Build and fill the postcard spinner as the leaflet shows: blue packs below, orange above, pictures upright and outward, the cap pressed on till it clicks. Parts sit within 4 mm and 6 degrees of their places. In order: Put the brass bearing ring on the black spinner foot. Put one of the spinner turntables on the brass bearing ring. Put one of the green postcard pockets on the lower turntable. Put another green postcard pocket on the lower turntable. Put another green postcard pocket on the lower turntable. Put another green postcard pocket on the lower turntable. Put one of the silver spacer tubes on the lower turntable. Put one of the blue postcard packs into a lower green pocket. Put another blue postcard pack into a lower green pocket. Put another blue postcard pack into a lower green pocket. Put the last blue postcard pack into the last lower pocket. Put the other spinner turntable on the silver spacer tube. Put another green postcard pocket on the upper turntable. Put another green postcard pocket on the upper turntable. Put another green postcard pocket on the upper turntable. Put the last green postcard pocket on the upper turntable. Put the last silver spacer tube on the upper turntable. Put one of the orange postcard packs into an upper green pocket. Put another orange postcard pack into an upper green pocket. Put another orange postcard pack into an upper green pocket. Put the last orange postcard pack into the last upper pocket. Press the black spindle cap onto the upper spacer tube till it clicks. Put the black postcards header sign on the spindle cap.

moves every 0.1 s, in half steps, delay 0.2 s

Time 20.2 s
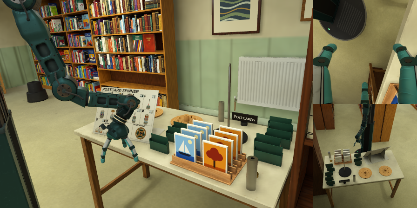C519 R449633475500600500589500546148t500416653i573542653m427542653e406550467

hold
R500496500501500496500
R498490499501500490500
R498482499504500482500
R496472499506500477500
R496456499506500468500
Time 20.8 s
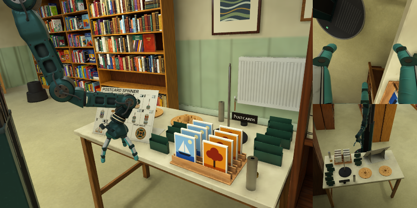C519 R449631475507600501589493546148t500416653i573542653m427542653e401551466

R496438499509500461500
R494426500509500461500
R494422500508500465500
R500436500506502470500
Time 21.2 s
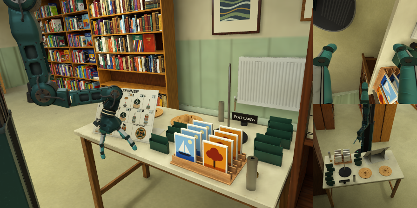C519 R449619475532595507584469545148t500416653i573542653m427542653e383552461

R504454499504502480500
R516472495506512487500
R532482492507524492500
R551484485509538492500
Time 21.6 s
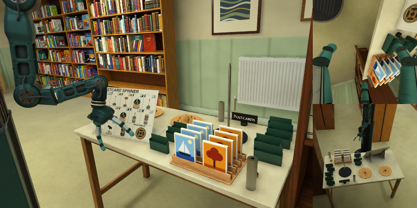C519 R450608475546588509579454540148t500416653i573542653m427542653e374551458

R565480475514550490500
R575476464516558489500
R576472456516564489500
R574470449516566491500
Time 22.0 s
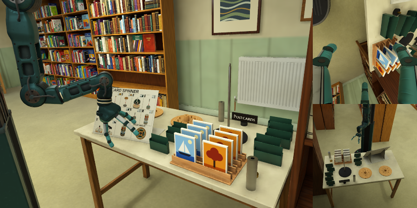C519 R463604470554584500584446507148t500416653i573542653m427542653e382552462

R570468441518566491500
R566464434518566491500
R559464429520566492500
R552462425520566492500
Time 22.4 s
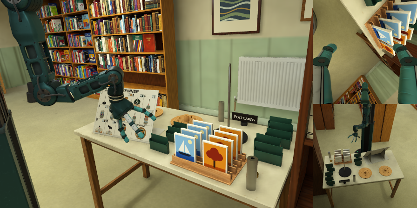C519 R478597457555582483572443461148t500416653i573542653m427542653e394552462

R545460420521566492500
R540458416521566494500
R535456413523564495500
R528454410525564496500
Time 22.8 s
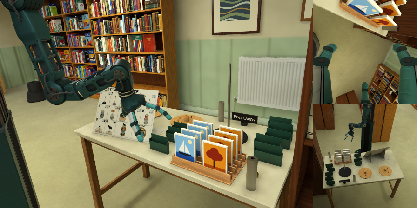C519 R489588438546583469536451421148t500416653i573542653m427542653e406550458

R520452408525564496500
R514448408525564496500
R508444408527564496500
R499442407529562495500
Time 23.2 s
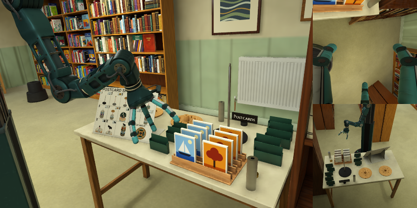C519 R493579420535587467499465406148t500416653i573542653m427542653e416546449

R492440405531562496500
R486436409531560496500
R480434413531556496500
R480450428528546497500
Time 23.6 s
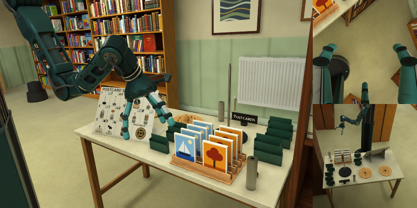C519 R491566401524593474456487411148t500416653i573542653m427542653e423540436

R482476446522536497500
R488502466513524498500
R493520483507512498500
R497520495
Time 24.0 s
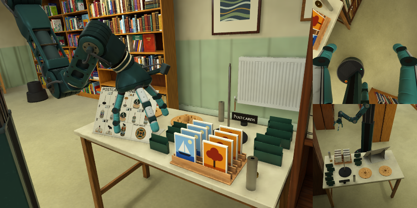C519 R487560389521597484433502426148t500416653i573542653m427542653e423536427

R500512500
hold
hold
hold
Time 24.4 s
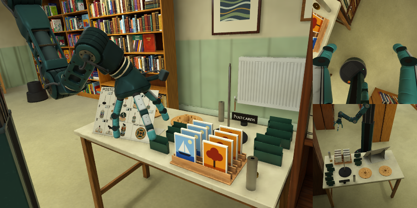C519 R487563388521597485432503427148t500416653i573542653m427542653e422537427

B503500496
B512500486
B525499471
R504502501 B537499456
B547498445
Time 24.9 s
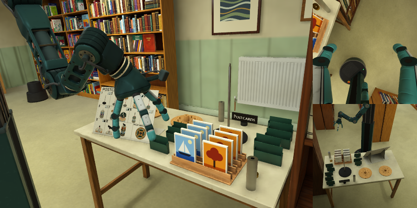C519 R487563387521597484430503428148t500416653i573542653m427542653e425537427

B555497436
R504502499 B561496428
B564496425
R498500496 B564495425
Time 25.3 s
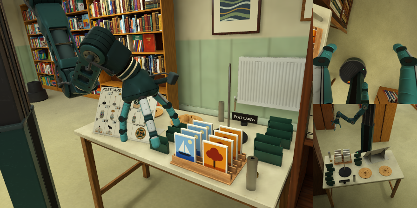C519 R495563374517597480418503443148t500416653i573542653m427542653e440537426

B562496427
B558496433
B551497442
B542498451
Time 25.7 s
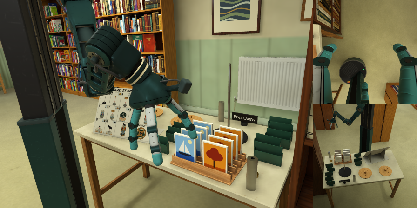C519 R499563360513597478408503460148t500416653i573542653m427542653e457537421

R496498501 B531498465
B519499478
R494498501 B507499494
R497498503 B501499508
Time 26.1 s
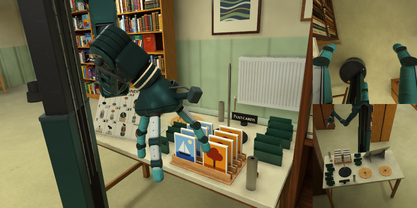C519 R501563350509597476404503473148t500416653i573542653m427542653e465537417

B499499519
B500499531
B500499542
R506502501 B501499552
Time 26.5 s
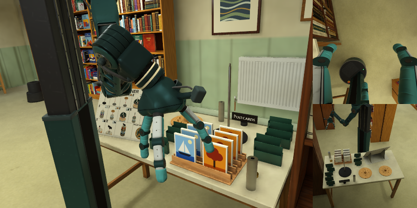C519 R505563353511597476405503470148t500416653i573542653m427542653e468537419

B501499561
B501499569
R498498502 B501499575
B501499578
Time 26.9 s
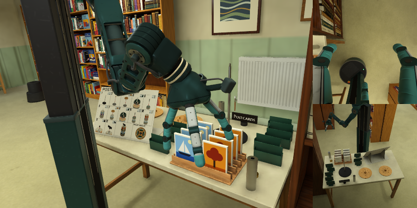C519 R523563365514597478411503455148t500416653i573542653m427542653e476537425

B501499580
B501499581
B501499579
R500500502 B501499576
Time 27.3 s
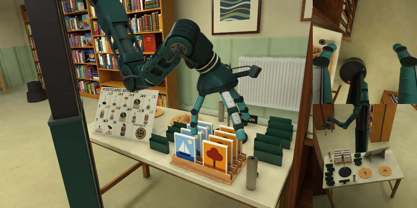C519 R544563388519597482423503436148t500416653i573542653m427542653e485537436

B501499571
B502499563
B502499555
R501500498 B501499546
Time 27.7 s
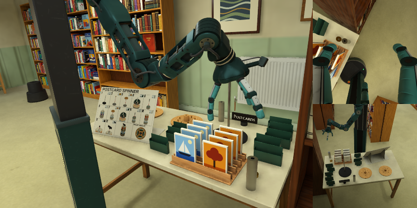C519 R559563416522597487441503419148t500416653i573542653m427542653e491537447

R499500497 B501499535
B501499522
B501499510
R499500497
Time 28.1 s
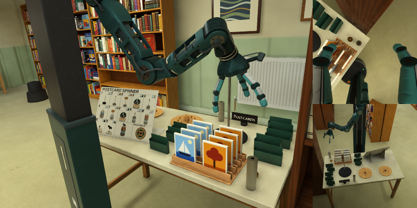C519 R564563429524597489449503414148t500416653i573542653m427542653e493537453

hold
hold
hold
hold
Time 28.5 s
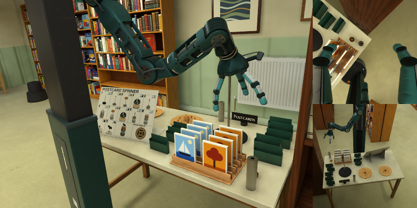C519 R565563430524597490450503413148t500416653i573542653m427542653e493537453

B500500500
E505490
E513475
E518465
E515471
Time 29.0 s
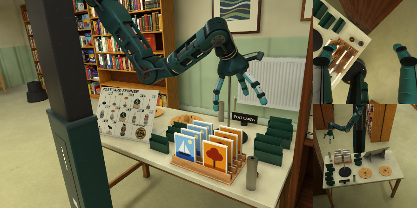C519 R565563430524597490450503413148t500416653i573542653m427542653e493537453

hold
hold
hold
hold
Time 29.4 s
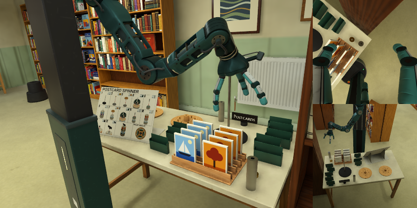C519 R565563430524597490450503413148t500416653i573542653m427542653e493537453

hold
hold
R500484500t500502500i498499500m502499500
R503472502t500508500i493496500m507496500
R521470508502496504500t500512500i490494500m510494500
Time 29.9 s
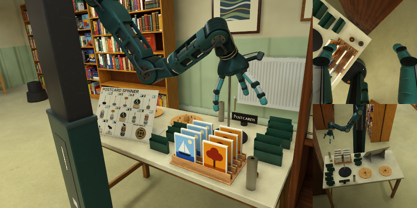C519 R565562430524597490450503413148t500416653i572542653m428542653e493537453

R541480519505492511500t500511500i490494500m510494500
R562494534506488516500t500508500i491495500m509495500
R573502546508484520500t500505500i491495500m509495500
R573502556507482522500t500505500i491495500m509495500
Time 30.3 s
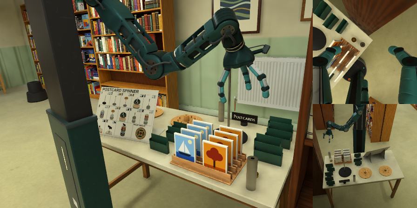C519 R574558435516599494456502410121t500430653i559534653m441534653e502530451

R562502561505482521500t500506500i491495500m509495500
R544510556506486516500t500507500i490495500m509495500
R527518541504490512500t500508500i490494500m510494500
R514526522t500508500i490494500m510494500
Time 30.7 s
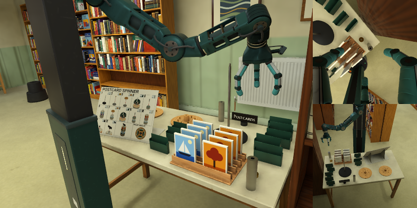C519 R585559446503600499466500406103t500436653i550529653m450529653e517516453

R504526508t500508500i490494500m510494500
R500518500t500508500i490494500m510494500
Rt500508500i491495500m509495500
Rt500509500i495497500m505497500
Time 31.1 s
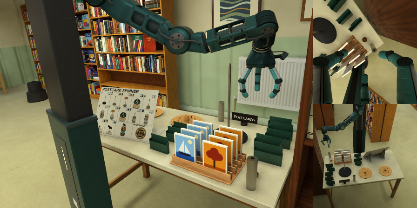C519 R586564449500600500468500405078t500446653i538522653m461522653e519513455

Rt500512500i497498500m504498500
Rt500505499i498499499m502499499
Rt500506498i490494497m511494497
R500504500t500503500i499500500m501500500
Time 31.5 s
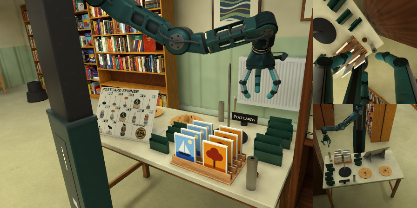C519 R587564448500600500468500405062t500458653i533519653m467519653e519514455

R500512500t500505500i495497499m505497499e501510498
R500522500t500512498i490494497m510494497e501522498
R500530500t500502500i503502500m497502500e501532498
R500536500i506503501e501536498
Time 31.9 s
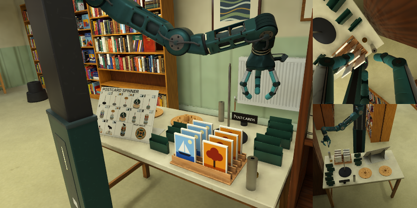C519 R586567448500600500468500405048t500464652i527515651m474515651e519516455

R500544500m491505502e500538500
R500550500e500538500
R499544502e500538500
R499536502e500536500
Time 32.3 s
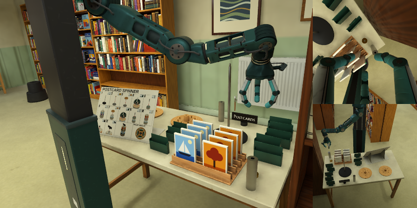C519 R587576448500600500468500405056t500463652i532518652m469518652e519524455

R500532500e501536498
R498536499e501538498
R498538499e501538498
R500538500e501536498
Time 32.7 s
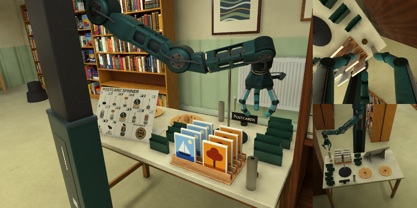C519 R587584448500600500468500405057t500463652i532518652m468518652e519531455

R500536500e503536500
R499536502e502538501
R499534502e500536500
R499532502e503534500
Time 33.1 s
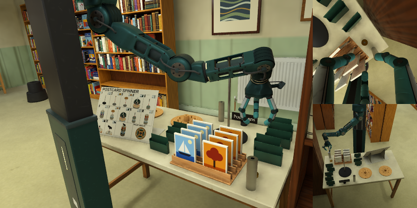C519 R586592448500600500468500405057t500463652i532518652m468518652e519539455

R500534500e503534500
R500534500e503536500
R500536500e501536498
R500538500e501536498
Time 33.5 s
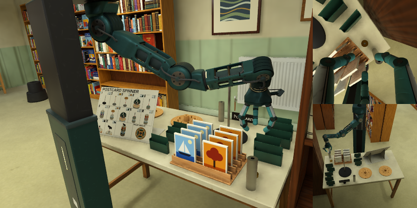C519 R586599448500600500468500405057t500463652i532518652m468518652e519547455

R500536500e501536498
R500536500e501536498
R500536500e501536498
R500538500e501536498
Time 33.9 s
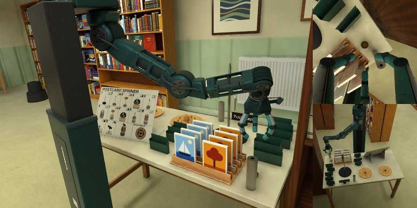C519 R587607448500600500468500405057t500463652i532518652m468518652e519554455

R500538500e501538498
R500536500e501538498
R500536500e500538500
R499536502e500538500
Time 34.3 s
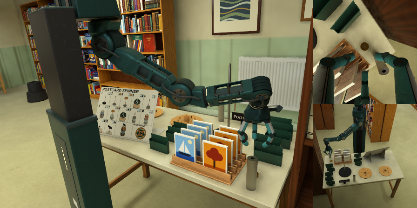C519 R587615448500600500468500405057t500463652i532518652m468518652e519562455

R499534502e500536500
R500534500e501534498
R500536500e501536498
R498536499e501538498
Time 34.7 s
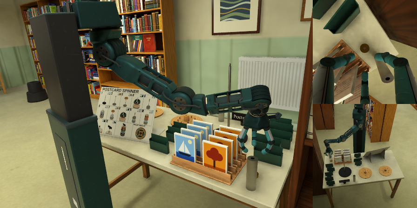C519 R587623448500600500468500405057t500463652i532518652m468518652e519570455

R500536500e501538498
R500540500e501538498
R500538500e503538500
R500530500e501538498
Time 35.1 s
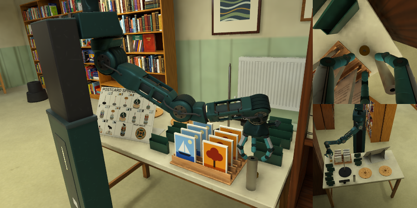C519 R587631448500600500468500405057t500463652i532518652m468518652e519578455

R500522500e503534500
R499512502e503522500
hold
hold
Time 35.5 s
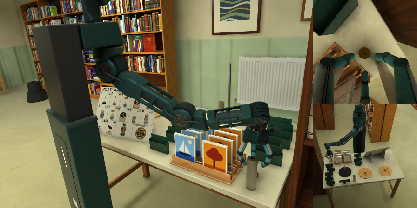C519 R586635448500600500468500405057t500463652i532518652m468518652e519585455

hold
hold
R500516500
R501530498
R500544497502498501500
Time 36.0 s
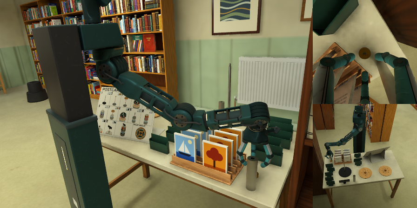C519 R586635449500600500468500405057t500463652i532518652m468518652e519585455

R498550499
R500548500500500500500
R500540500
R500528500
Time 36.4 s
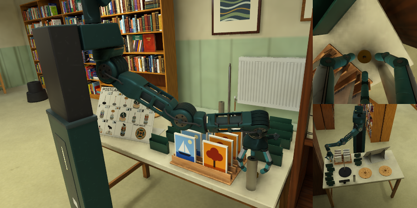C519 R586646448499600501468500405057t500463652i532519652m468518652e519584454

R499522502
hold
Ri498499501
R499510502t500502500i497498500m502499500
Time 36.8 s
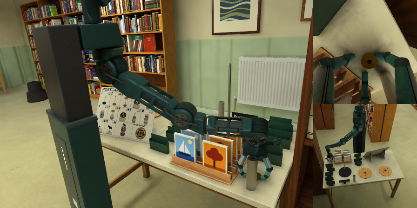C519 R587649448500600500468500405059t500463652i534519652m468519652e520583454

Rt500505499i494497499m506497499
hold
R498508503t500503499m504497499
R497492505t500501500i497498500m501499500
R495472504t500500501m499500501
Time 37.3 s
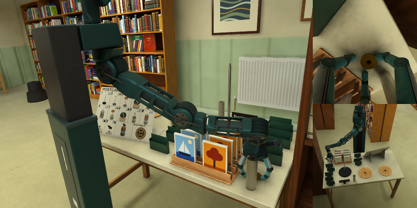C519 R587649448501600500468500405051t500467651i532519651m472516651e520583454

R498442503t500495501i501500501m495503502
R500424500500502500500
R501440496500508500500
hold
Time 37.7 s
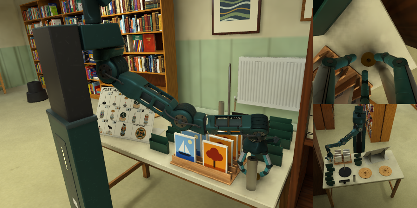C519 R587639448500600500468500405055t500464652i531518652m469518652e519585455

hold
hold
hold
R500512497
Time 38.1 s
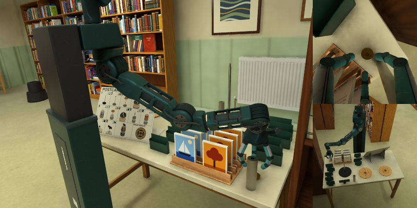C519 R587636448500600500465500406058t500463652i532519653m468519653e519585454

R501526491
R501540488
R501546488
R500544493
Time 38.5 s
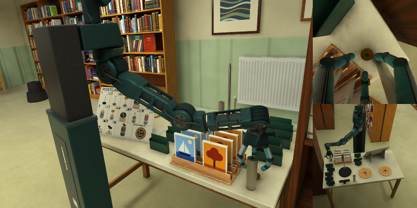C519 R587640447500600500465500406058t500463652i532519653m468519653e519584454

R500536497
R500528500
R500520500
hold
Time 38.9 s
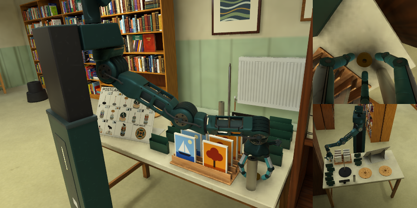C519 R587648445500600500465500406058t500463652i532519653m468519653e520582453

hold
R500504500t500502500i498499500m502499500
R500500500t500504500i496498500m504498500
Rt500504500
